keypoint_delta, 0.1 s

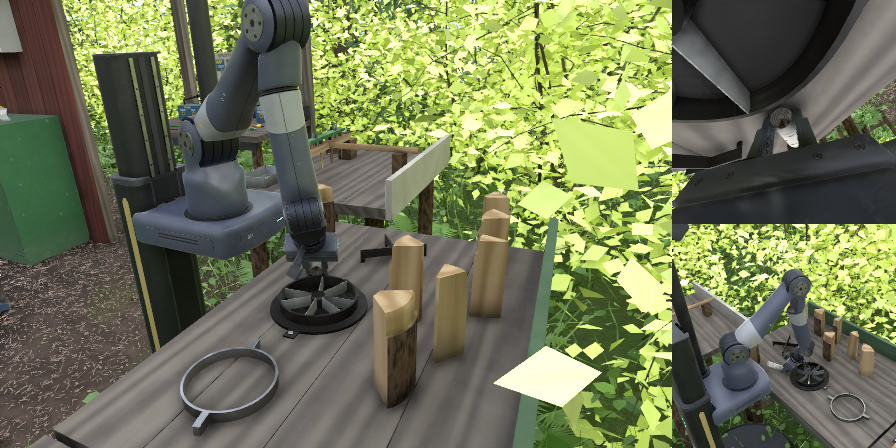R -64 480 937, 4 82 57, -100 0 7, 29. Base. Camera 497, -2 37 93, 100 4 0

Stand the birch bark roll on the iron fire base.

R501492500493499501501498501 B500500500
